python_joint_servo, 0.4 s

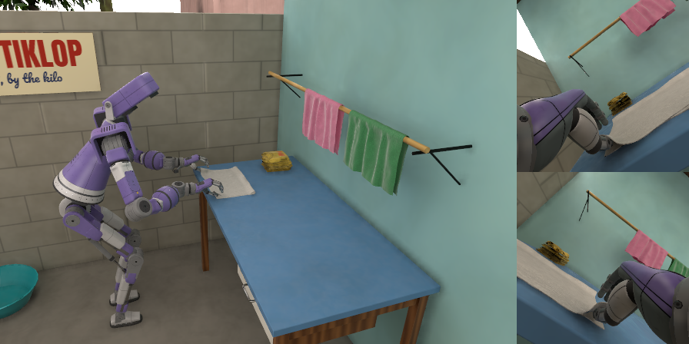R joints 40 40 -44 111 -48 -47 86, 565 -165 832, 74 0 -67, 67 0 74, 21, tips 15 28 125, 21 64 126, 4 65 125, -13 65 122. L joints 38 38 -40 112 -47 -45 82, 566 160 834, 74 -1 -67, -67 0 -74, 22, tips 15 -28 125, 21 -65 125, 4 -65 126, -12 -65 122. Torso joints 392. Base. Camera 118 -1976 1804, 32 85 -42, 94 -34 3
right.servo_j([0.703, 0.703, -0.773, 1.946, -0.835, -0.827, 1.501])
right.gripper.move(0.021)
right.move_thumb(0.015, 0.028, 0.125)
right.move_index(0.021, 0.064, 0.126)
right.move_middle(0.004, 0.065, 0.125)
right.move_ring(-0.013, 0.065, 0.122)
left.servo_j([0.665, 0.655, -0.705, 1.948, -0.816, -0.783, 1.435])
left.gripper.move(0.022)
left.move_thumb(0.015, -0.028, 0.125)
left.move_index(0.021, -0.065, 0.125)
left.move_middle(0.004, -0.065, 0.126)
left.move_ring(-0.012, -0.065, 0.122)
torso.move(0.392)
base.move(0.000, 0.000, 0.000)

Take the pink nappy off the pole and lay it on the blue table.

right.servo_j([0.647, 0.738, -0.774, 2.025, -0.858, -0.868, 1.506])
right.gripper.move(0.022)
right.move_thumb(0.015, 0.029, 0.125)
right.move_ring(-0.013, 0.066, 0.122)
left.servo_j([0.614, 0.695, -0.721, 2.021, -0.858, -0.828, 1.461])
left.gripper.move(0.021)
left.move_thumb(0.015, -0.029, 0.124)
left.move_ring(-0.012, -0.066, 0.122)
